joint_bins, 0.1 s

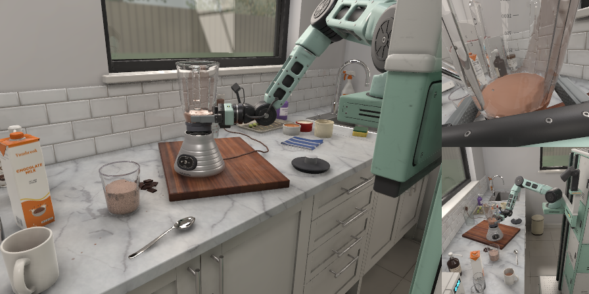R joints 40 75 33 104 98 57 -3, 806 -54 217, 64 77 -2, 77 -63 3, 105. Torso joints 929. Camera 23 506 422, 72 -62 -31, -65 -76 0

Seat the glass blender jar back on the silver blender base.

128 129 128 127 127 129 127 220 128
